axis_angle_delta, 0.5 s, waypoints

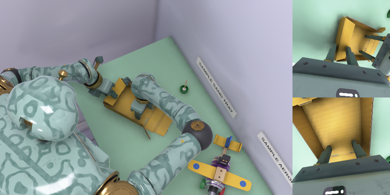R 417 -18 14, 0 0 -100, 99 17 0, 64. L 373 110 48, 27 -32 -91, 18 -91 37, 31. Base. Camera -59 -370 1383, 35 25 -90, 64 -77 3

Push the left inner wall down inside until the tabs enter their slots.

right position: -0.1 0.0 -1.1; rotation: 0.34 0.91 0.24 0.1; gripper: 6.4
left position: -0.2 -0.4 -1.1; rotation: 0.85 -0.50 0.15 28.8; gripper: 2.5
base: 0.0 0.0 0.0
